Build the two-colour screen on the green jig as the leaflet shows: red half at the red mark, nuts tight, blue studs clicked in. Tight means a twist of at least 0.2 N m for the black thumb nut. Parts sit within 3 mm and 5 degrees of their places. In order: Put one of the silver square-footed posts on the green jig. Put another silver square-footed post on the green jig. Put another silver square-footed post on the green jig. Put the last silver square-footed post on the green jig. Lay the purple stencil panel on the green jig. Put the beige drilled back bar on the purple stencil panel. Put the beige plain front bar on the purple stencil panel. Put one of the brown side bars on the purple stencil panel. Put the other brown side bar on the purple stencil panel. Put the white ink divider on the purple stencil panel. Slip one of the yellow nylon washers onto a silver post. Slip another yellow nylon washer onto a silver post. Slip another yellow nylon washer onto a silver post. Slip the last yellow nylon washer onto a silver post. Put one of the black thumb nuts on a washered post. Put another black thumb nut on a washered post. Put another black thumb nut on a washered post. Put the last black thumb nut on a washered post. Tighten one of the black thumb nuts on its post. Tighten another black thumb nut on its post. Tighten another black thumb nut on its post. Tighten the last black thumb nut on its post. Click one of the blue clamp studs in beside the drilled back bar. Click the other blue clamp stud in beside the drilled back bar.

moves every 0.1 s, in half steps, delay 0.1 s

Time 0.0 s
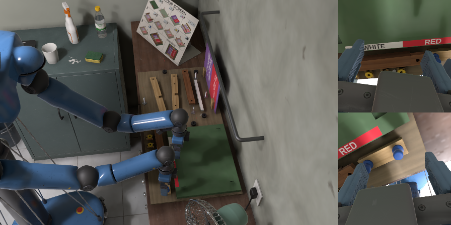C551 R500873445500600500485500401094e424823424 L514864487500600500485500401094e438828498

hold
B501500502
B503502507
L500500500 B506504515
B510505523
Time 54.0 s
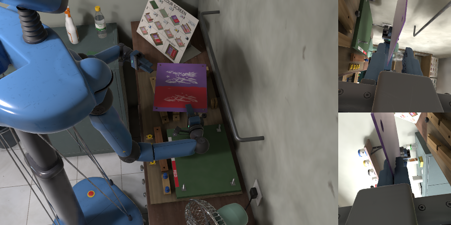C551 R525844536477500597500600500006e461831461 L478846601577498436499400502030e393815578

L545494458
L545496461
L542498466
L534500470
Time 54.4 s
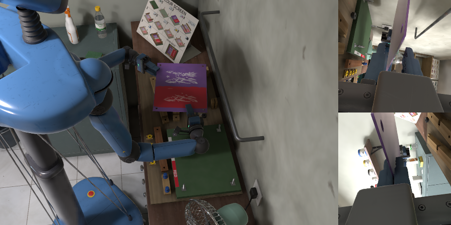C551 R525844535477500597500600500006e461831461 L488845592577499436501400502030e396817572

L520500482
hold
hold
L497498500500500500470
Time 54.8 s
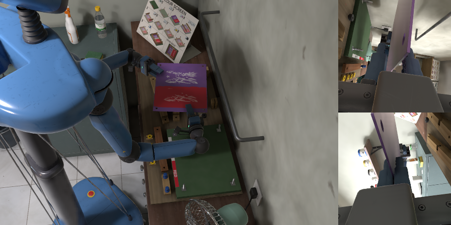C551 R525844535477500597500600500006e461831461 L492845589577499436500400502030e398817571

hold
hold
hold
hold
hold
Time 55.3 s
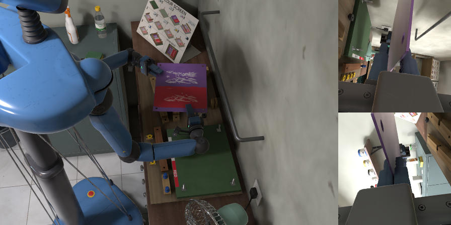C551 R525844535477500597500600500006e461831461 L492845589577499436500400502016e398817571

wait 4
R500500500500500500518
hold
hold
R498498499
hold
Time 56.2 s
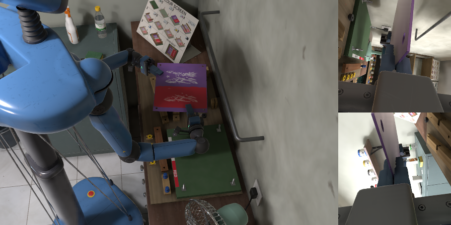C551 R525844535477500597500600500006e461831461 L492845589577499436500400502006e398817571

hold
hold
hold
R503500485
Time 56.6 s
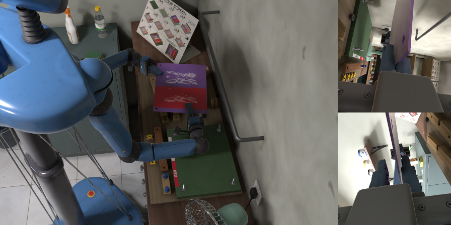C551 R525844535477500597500600500024e461831461 L492845589577500436501400502006e398817571

R509500460
R513500433496500495540
R514500412490498486540
R505504403480496473540 L503500485
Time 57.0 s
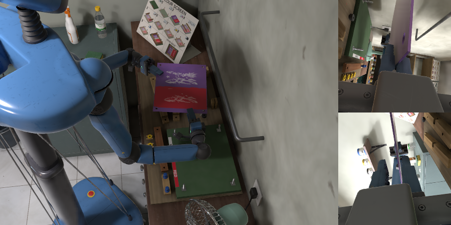C551 R527844525478503597503600498024e461831459 L492845589577500436501400502006e398817571

R497506407468494455540 L509504463500498500500
R492506411461494445540 L516508436500496500500
R492506411459496444540 L520510416499494502500
R492506411459496444534 L523510406499494502500
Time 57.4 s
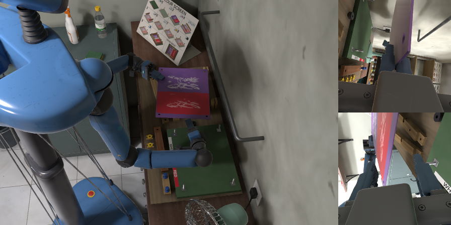C551 R526845504481534592536590475067e459831456 L495846579578501437502400501006e395821564

R495504410459496441500 L525510403499496502500
R498504410459496441500 L525512403499496502500
R498504410457494443500 L525514403499494502500
R497502407455492446500 L524516404499494502500
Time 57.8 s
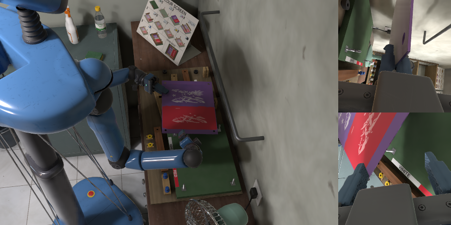C551 R525846484501564576569555453094e451833455 L501849557581502441504400502006e390827550

R498498406455490446500 L525516403499496502500
R498496406455490446500 L525516403499496504500
R500496404455492446500 L524518404499496504500
R500496414459492451500 L526518405499496502500
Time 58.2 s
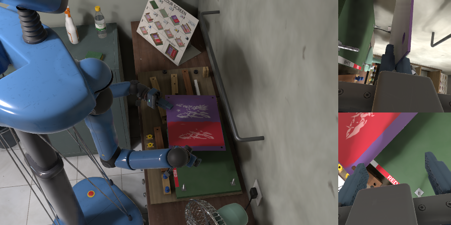C551 R525846464527581553585506448094e443833456 L506853536583505445507400502006e386830541

R500496434466492461500 L526520405499496502500
R500496458479496475500 L526522405500494503500
R501498481 L526524405500494503500
R501500496497500498500 L522520415500496503500
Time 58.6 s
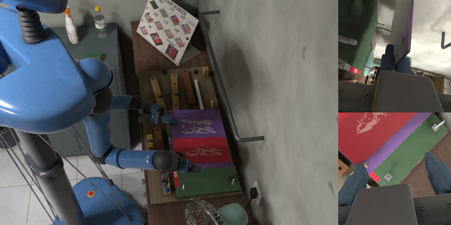C551 R525845451545581537585475453094e434833460 L512858515585507449509400503006e386830535

L518514434500498503500
L512508459
L504502483
hold
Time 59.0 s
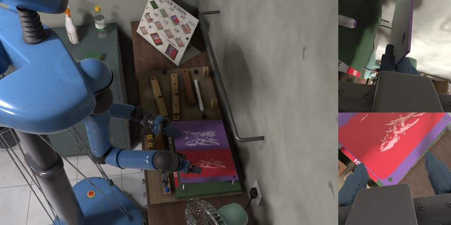C551 R525845451545581537585474453094e434833460 L515861503586509450511401502006e389830532

hold
L499498502
hold
hold
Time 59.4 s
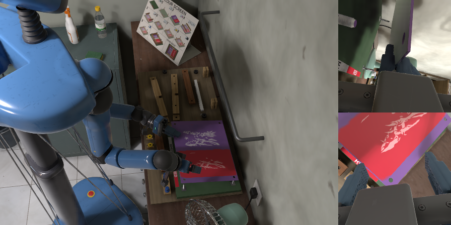C551 R525845451545581537585474453094e434833460 L515861503586508450511401503006e389830532

L500496500
R500500500
R500500500501500498500
hold
